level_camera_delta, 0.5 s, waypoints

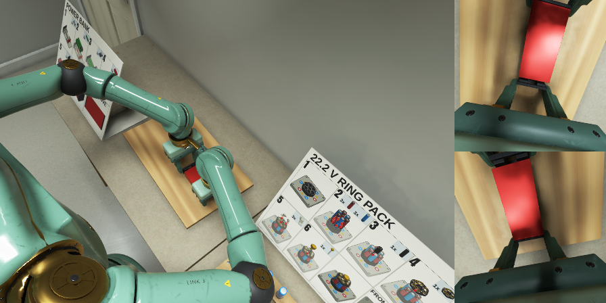R -17 849 414, -4 100 6, 80 0 60, 50. L -97 849 526, 8 99 -9, -82 1 -58, 49. Base. Camera 878, 3 83 56, 100 -3 0

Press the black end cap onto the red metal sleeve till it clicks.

R500500500500500500485 L503500492500498500486 B500500500
